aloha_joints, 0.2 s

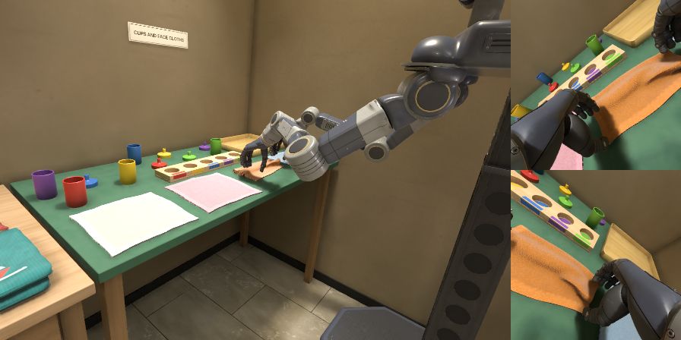R joints -2 43 -17 64 1 -66 19, 667 -96 58, 5 4 -100, 100 0 5, 50, tips 15 14 125, 21 79 125, 4 80 125, -13 80 122, -27 82 109. L joints 25 55 -70 72 25 -63 45, 638 106 53, 5 -4 -100, -100 0 -5, 50, tips 15 -15 124, 21 -79 125, 4 -80 125, -13 -80 122, -27 -82 109. Torso joints 575. Base. Camera -43 961 417, 59 -74 -33, -76 -64 7
[0.440, 0.954, -1.230, 1.265, 0.437, -1.101, 0.790, 0.52, 0.015, -0.015, 0.124, 0.021, -0.079, 0.125, 0.004, -0.080, 0.125, -0.013, -0.080, 0.122, -0.027, -0.082, 0.109, -0.036, 0.743, -0.289, 1.119, 0.022, -1.153, 0.330, 0.52, 0.015, 0.014, 0.125, 0.021, 0.079, 0.125, 0.004, 0.080, 0.125, -0.013, 0.080, 0.122, -0.027, 0.082, 0.109, 0.575, 0.000, 0.000, 0.000]

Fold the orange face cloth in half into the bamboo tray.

[0.438, 0.955, -1.230, 1.264, 0.439, -1.102, 0.788, 0.53, 0.015, -0.013, 0.124, 0.021, -0.080, 0.125, 0.004, -0.081, 0.125, -0.013, -0.081, 0.122, -0.027, -0.083, 0.109, -0.032, 0.727, -0.290, 1.133, 0.014, -1.127, 0.333, 0.53, 0.015, 0.014, 0.124, 0.021, 0.079, 0.125, 0.004, 0.080, 0.125, -0.013, 0.080, 0.122, -0.027, 0.082, 0.109, 0.575, 0.000, 0.000, 0.000]
